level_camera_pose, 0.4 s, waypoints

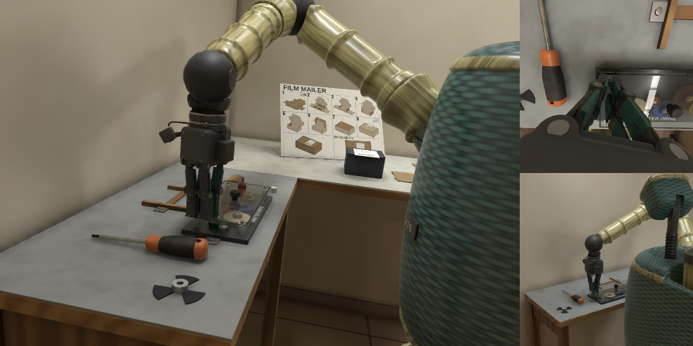R -83 243 658, 0 100 0, 45 0 89, 8. Base. Camera 293, 2 25 97, 100 -9 0
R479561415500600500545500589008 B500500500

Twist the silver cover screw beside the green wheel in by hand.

R477561413501600501595499532005
